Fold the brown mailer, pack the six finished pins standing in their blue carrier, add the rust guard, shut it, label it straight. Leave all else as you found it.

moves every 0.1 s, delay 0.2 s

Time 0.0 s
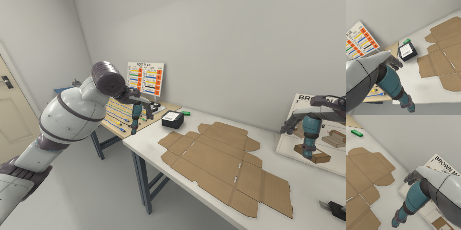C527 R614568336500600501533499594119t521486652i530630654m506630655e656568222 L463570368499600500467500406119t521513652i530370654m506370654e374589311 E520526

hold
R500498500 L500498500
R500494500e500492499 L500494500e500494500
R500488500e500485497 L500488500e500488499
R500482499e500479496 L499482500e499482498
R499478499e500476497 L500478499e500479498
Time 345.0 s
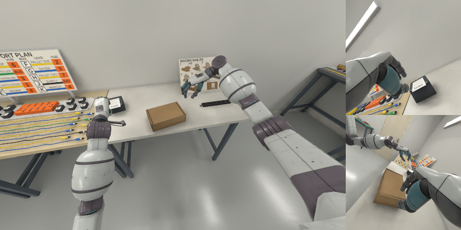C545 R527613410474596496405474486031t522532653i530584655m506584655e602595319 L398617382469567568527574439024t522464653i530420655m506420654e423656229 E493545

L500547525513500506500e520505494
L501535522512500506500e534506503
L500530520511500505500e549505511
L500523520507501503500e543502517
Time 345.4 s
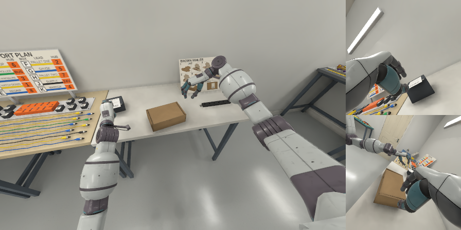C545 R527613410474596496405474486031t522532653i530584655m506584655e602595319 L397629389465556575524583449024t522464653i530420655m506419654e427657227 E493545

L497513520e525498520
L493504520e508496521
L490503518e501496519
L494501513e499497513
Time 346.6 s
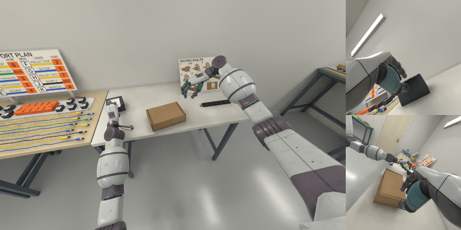C545 R527613410474596496405474486031t522532653i530584655m506584655e602595319 L394638403463547580519588457014t522459653i530426655m506424654e442657239 E493545

Lt500495500i500506500m500505500
Lt500495500i500504500m500505500
Lt500495500i500500499m500505500
Lt500495500m500505500
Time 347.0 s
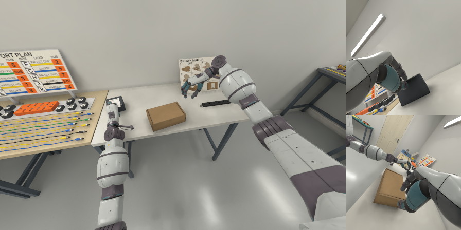C545 R527613410474596496405473486031t522532653i530584655m506584655e601595319 L394638403463547580519588457003t521454654i530433655m506429655e441657239 E493545

Lt501493497i500507498m500501499
Lt502485494i499513496m500504497
Lt503477490i499517494m501507496
Lt502480492i499512495m501505497
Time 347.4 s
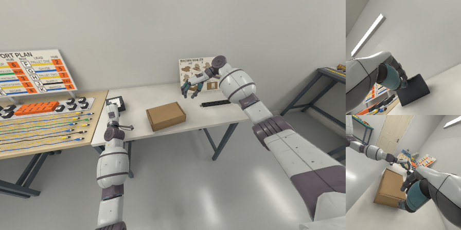C545 R527613410474596496405473486031t522532653i530584655m506584655e601595319 L394638403463547580519588457000t521452654i530434654m506432655e441657238 E493545

L499496501502499501500t501487495i500510496m500503498e511500504
L498492502504499502500t501495499i500506498m499500500e525499508
L500486501505500502500t501499500i500504499m500498501e525499508
L501481499505500502500t502497499i500505498e515499505
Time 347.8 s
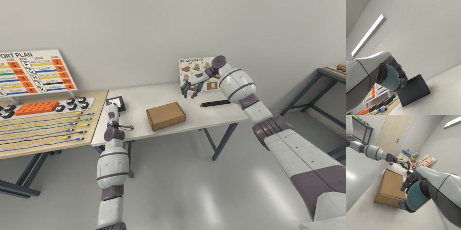C545 R527613410474596496405474486031t522532653i530584655m506584655e602595319 L394636403463545581519589459000t520446651i530437654m506435652e445657240 E493545

L502473496505500502500t502495498i500507497m500499500e491500498
L502466494505500502500t503494498m500501500e467500492
L502464491t503493497i499508497e445498488
L502467491t503492497m500502499e434494488
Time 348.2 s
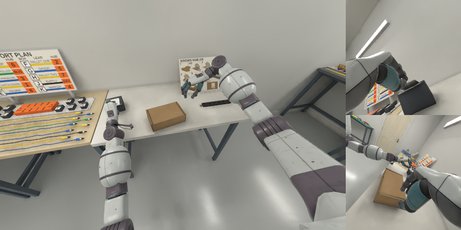C545 R527613410474596496405473486031t522532653i530584655m506584655e601595319 L394627402461538584516592465000t520447652i530436654m506434653e442657238 E493545

L503471492496500498500t503493498m500501499e425487492
L504477493491500496500t502501500i500503499m500498500e427482498
R500500500 L504481493486501495500t501502501i500501500m500498501e436479504
L506482491484501493500e446477510
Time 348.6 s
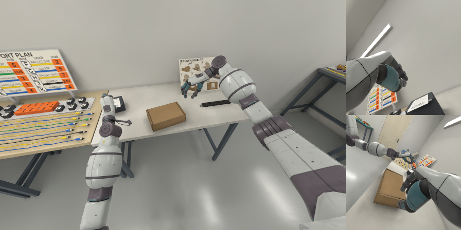C545 R527613410474596496405473486031t522532653i530584655m506584655e602595319 L396614399461540583518592464000t520447651i530436654m506435653e414652236 E493545

L510478491483501492500e456477517
L519481490482501492500t502500500
L530484491483501493500
L543489494485501494500
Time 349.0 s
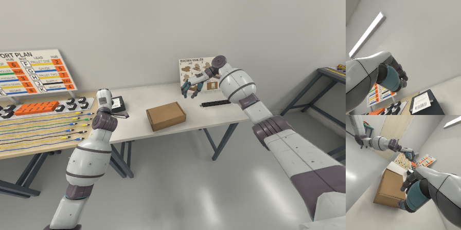C545 R527613410474596496405474486031t522532653i530584655m506584655e602595319 L399607395467561572526580445000t519450652i530436655m506433654e397644241 E493545

L552494497488501495500e523499532
L557497498491500497500i500502499e530502528
L557498497495500498500e534504522
L557499496t502499500e536507516
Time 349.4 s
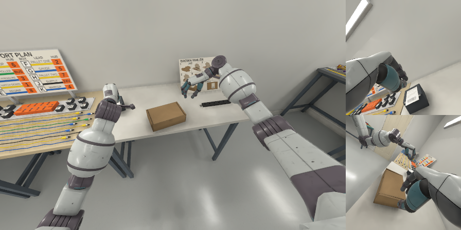C545 R527613410474596496405474486031t522532653i530584655m506584655e602595319 L417604392473576560531565431000t520450652i530436655m506433654e405643253 E493545

L557501495501501500500e537509510
L557499496502501501500e537508508
L557499496503500501500e523500512
L558500496503500501500e510494517
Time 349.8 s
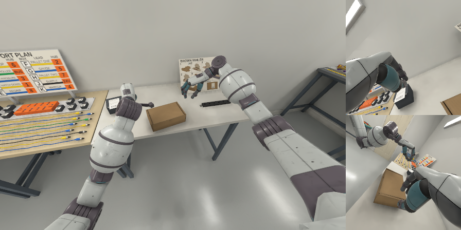C545 R527613409474596496405474486031t522532653i530584655m506584655e602595319 L438604390474577558532564430000t520450652i530436654m506433654e416646257 E493545

L556501496502501501500e502490521
L556501496502501501500e502487526
L555501496502500501500e498482531
L552506496504500501500e501486525
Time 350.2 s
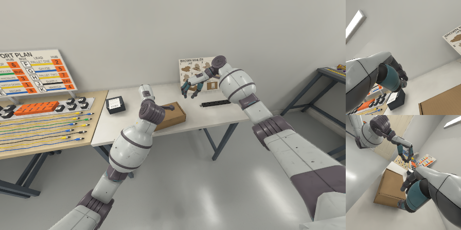C545 R527613410474596496405474486031t522532653i530584655m506584655e601595319 L464604389473574562530567433000t520450652i530436655m506433654e422643266 E493545

L544509498507500501500e510495512
L532515498512499501500e512506496
L521516499517498501500e508509488
L515519500519498500500e504509486
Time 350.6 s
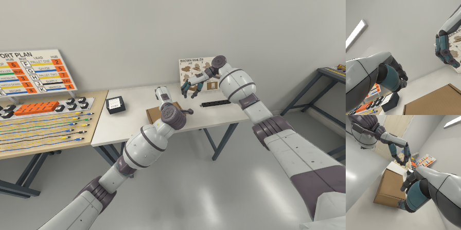C545 R527613410474596496405474486031t522532653i530584655m506584655e601595319 L482606388471569566529572437000t520450652i530436655m506433654e424640273 E493545

L513519501519497500500e505507489
L513521501519497501500e507506492
L513520501518498501500e507504495
L508513500512499501500e504502498
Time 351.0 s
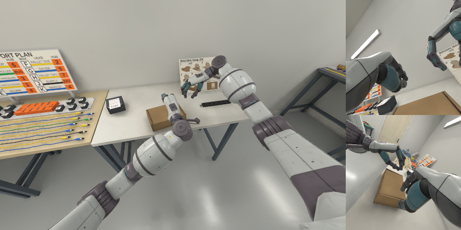C545 R527613410474596496405474486031t522532653i530584655m506584655e602595319 L491613389467548581531587461000t520450652i530436655m506433654e428644268 E493545

hold
hold
hold
L500501500
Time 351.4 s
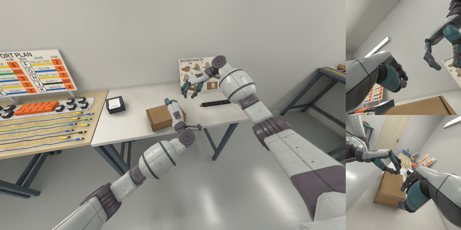C545 R527613410474596496405474486031t522532653i530584655m506584655e601595319 L493616389466535587530592474000t520450652i530436655m506433654e429644267 E493545

hold
Lt502499500i499502499
L500500501
hold
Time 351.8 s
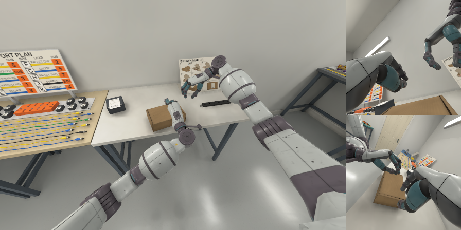C545 R527613410474596496405473486031t522532653i530584655m506584655e601595319 L493617389466536587530592474000t520450652i530436654m506433654e429644267 E493545

L500501500
Lt501499500i500502500
hold
L487499501498500500500t501501500i501500500m500498500
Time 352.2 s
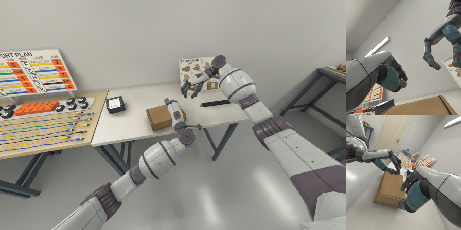C545 R527613410474596496405474486031t522532653i530584655m506584655e602595319 L493617389466536587530592474000t520450652i530436654m506433654e429644267 E493545

L465500501496500500500t501507500i501490501m500493500
L448501502495501500500t501513501i500492499m500488501e457496488
L443501501494501500500t501513501i499483501m500489501e452493488
L444500502494501501500i499490500e454491487
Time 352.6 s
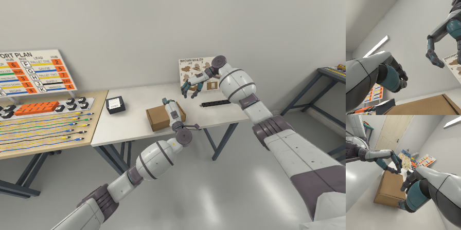C545 R527613410474596496405473486031t522532653i530584655m506584655e601595319 L484617389466539585530591471004t520454652i531431655m506428654e419644264 E493545

L446500502494501501500e457490485
L446501501494500501500e457488485
L445501501494500500500e457486485
L444500502494500501500e457484485
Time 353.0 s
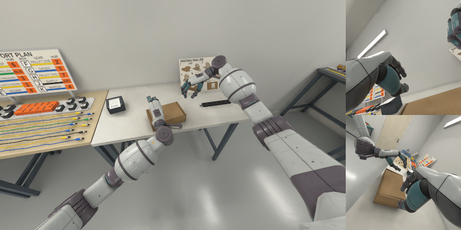C545 R527613410474596496405473486031t522532653i530584655m506584655e602595319 L462617390467546583528588463024t521464653i530419655m506419655e401639258 E493545

L444500502494501501500e458482485
L445500502494501500500e459480484
L445500501494501500500e460479484
Re502497501 L445500502494500501500e462477484
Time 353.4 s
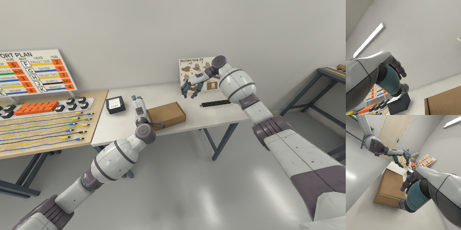C545 R527613410474596496405473486031t522532653i530584655m506584655e602595319 L439618390467552579527585455025t521464653i530419655m506419655e384632252 E493545

L445502501494500501500e463476484
L447505503496500501500e467477484
L449515505498500502500e474482483
L458528509503500503500e488494484
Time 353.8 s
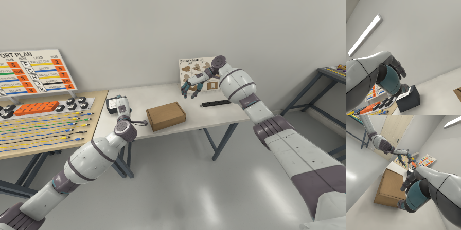C545 R527612410474596496405473486031t522532653i530584655m506584655e602595319 L416618390467558574526581448025t521465653i530419655m506419655e369622245 E493545

L467539513509500505500e503507487
L477543515511500505500e512515494
L483537517510500505500
L487522519507500503500
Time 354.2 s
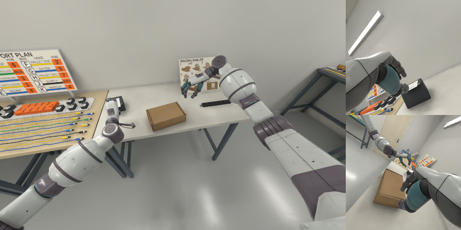C545 R527613410474596496405474486031t522532653i530584655m506584655e602595319 L401628394464553577523585452025t521465653i530419655m506419655e366622241 E493545

L490510519
L492502518
L492500518
L494500513
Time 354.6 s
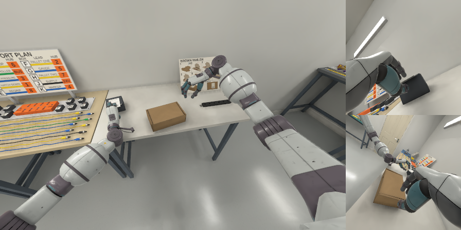C545 R527613410474596496405474486031t522532653i530584655m506584655e602595319 L395638402462544582518590460025t521465653i530419655m506419655e372626244 E493545

L497500507
hold
hold
hold
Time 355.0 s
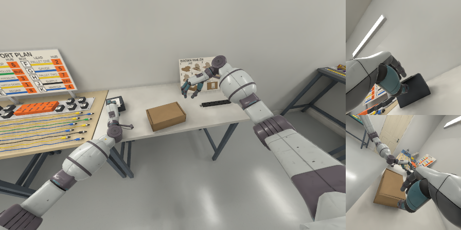C545 R527613409474596496405474486031t522532653i530584655m506584655e602595319 L392638407462544582519590460025t521465653i530419655m506419655e373626246 E493545

hold
L500500500
L500499500
hold
hold
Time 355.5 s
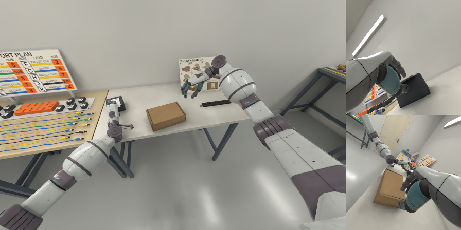C545 R527613409474596496405473486031t522532653i530584655m506584655e602595319 L392638407462544582519590460025t521465653i530419655m506419655e373626246 E493545

hold
Lt500496500i500504500m500503500
Lt500494500i500506500m500506500
Lt500494500i500507500
Lt500495500i500507500m500506500
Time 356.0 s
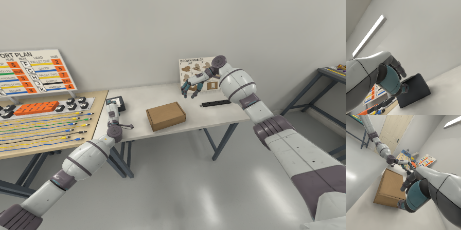C545 R527613410474596496405473486031t522532653i530584655m506584655e602595319 L392638407462544582519590460019t521462653i530423655m506422655e373626246 E493545

Lt500495500i500507500m500506500
Lt500495500i500507500m500506500
Lt500495500i500507500m500506500
Lt500495500i500502499m500501500
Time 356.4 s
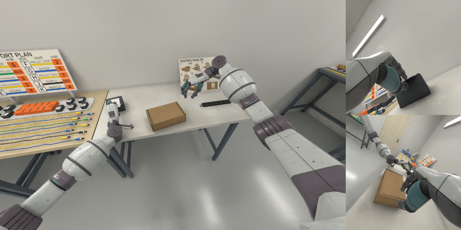C545 R527613410474596496405473486031t522532653i530584655m506584655e602595319 L392638407462544582519590460005t521455653i530430656m506430655e373626246 E493545

Lt500499499i500503498m500502499
Lt501489496i500512496m500505497
L499500500t502480492i499519493m501509496
L500497500t503473489i499523491m501511495
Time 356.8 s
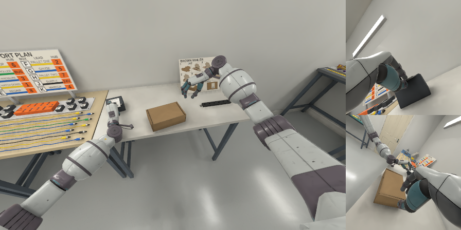C545 R527613410474596496405473486031t522532653i530584655m506584655e602595319 L392637407462544582518590460001t522453653i530431655m506431655e373626246 E493545

L500496500e496496501
L500494499500500500500t503476490
L500492499
L501489497501500501500
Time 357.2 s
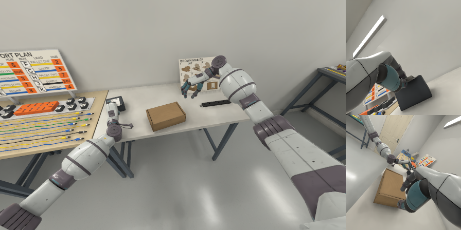C545 R527613409474596496405473486031t522532653i530584655m506584655e602595319 L392635407462543582518590461000t521449652i529434655m506433654e372624247 E493545

L501484496502500501500
L501482495502500501500
L501479497
L502476497501500500500e493492500
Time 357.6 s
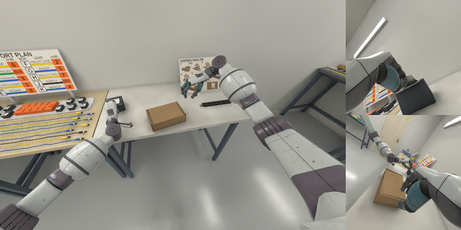C545 R527613410474596496405473486031t522532653i530584655m506584655e602595319 L393630406462541583517591463000t521449652i528435655m506434654e371624246 E493545

L502474497
L502472496
L502475496
L501484497
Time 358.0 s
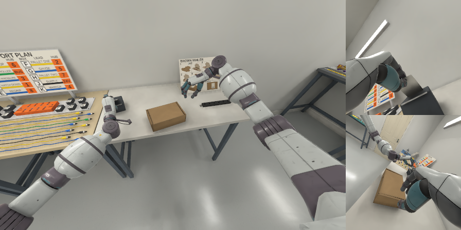C545 R527613410474596496405473486031t522532653i530584655m506584655e602595319 L393620405462541583517591463000t521449652i528435655m506434654e368621246 E493545

L500494499
hold
hold
hold
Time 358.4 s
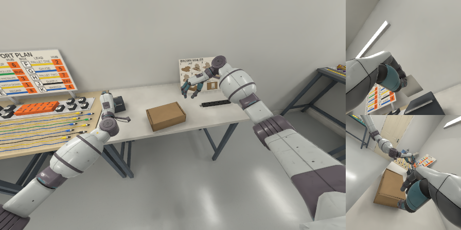C545 R527613410474596496405473486031t522532653i530584655m506584655e602595319 L394616404462541583517591463000t521449652i528435655m506434654e367620246 E493545

L504499499
L523497496e506505505
L545494493501501500500e515511509
L557493492e522516512
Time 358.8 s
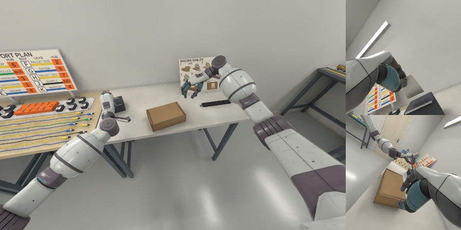C545 R527613410474596496405474486031t522532653i530584655m506584655e602595319 L397615403462540583517591463000t521449652i528435655m506434654e368621247 E493545

L559493491e526518513
L558495491501500500500e528518513
L558497491e531518513
L558498491501501501500e532518512
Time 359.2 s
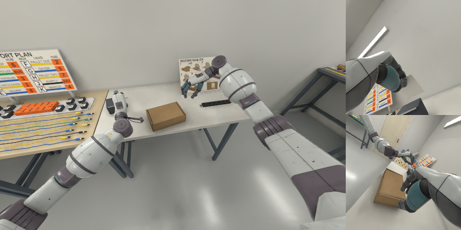C545 R527613409474596496405474486031t522532653i530584655m506584655e602595319 L420612400463540584517592464000t521449652i528435655m506434654e378627251 E493545

L559502491501501501500e534518512
L558502491e535517512
L558501491501501500500e536515512
L558502491501501500500e537515511
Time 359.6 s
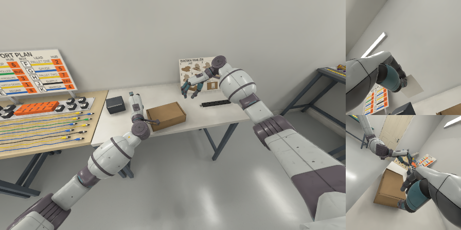C545 R527613410474596496405474486031t522532653i530584655m506584655e602595319 L441612397463538585516592465000t521449652i528435655m506434654e388633255 E493545

L558503491501501500500e539514511
L558503491501501500500e540513511
L557503491501501500500e540511510
L550505492e536509508
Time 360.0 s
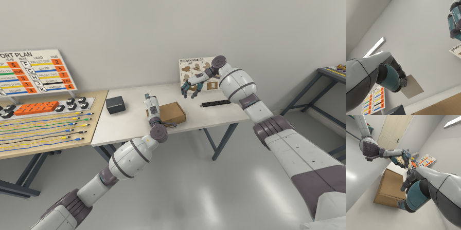C545 R527613410474596496405474486031t522532653i530584655m506584655e602595319 L468613393464537586516593467000t521449652i528435655m506434654e407640261 E493545

L543505493
L538507494
L535508494
L522505497
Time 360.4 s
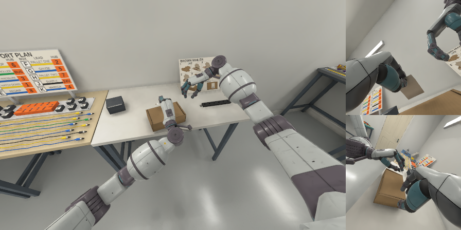C545 R527613410474596496405474486031t522532653i530584655m506584655e602595319 L487615390464536586516593467000t521449652i528435655m506434654e422644264 E493545

hold
L500500500
hold
L500501500
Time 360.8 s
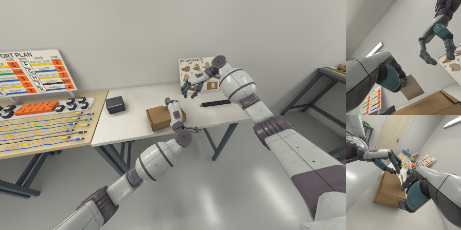C545 R527613410474596496405473486031t522532653i530584655m506584655e602595319 L493617389464536586516593467000t521449652i528435655m506434654e426645264 E493545

L501509503e499499502
L501518505499499500500e502500502
L501522503497499499500
L502522499495500498500
